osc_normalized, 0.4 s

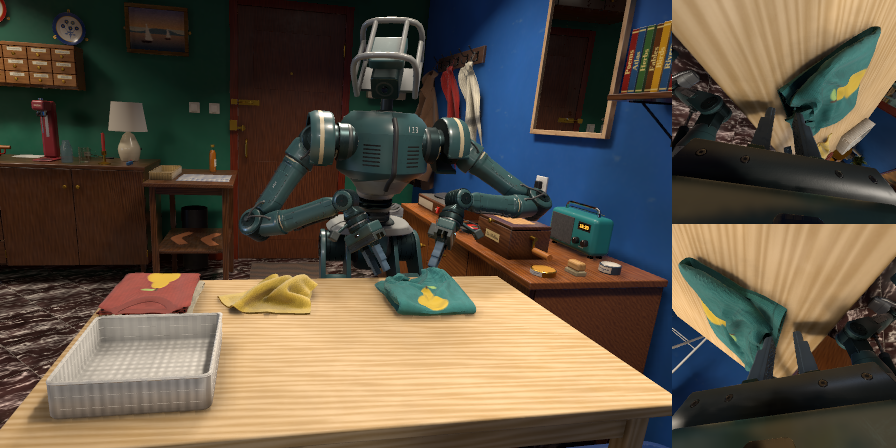R 330 -69 840, 40 43 -81, -71 -42 -57, 26. L 331 79 849, 39 -44 -81, 72 -40 57, 26. Base. Camera 1415 -399 1229, -96 18 -23, 17 98 5

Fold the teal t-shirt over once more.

[-0.033, -0.036, 0.094, -0.110, 0.235, -0.014, 0.47, -0.033, 0.038, 0.091, 0.120, 0.239, 0.016, 0.48, 0.000, 0.000, 0.000]
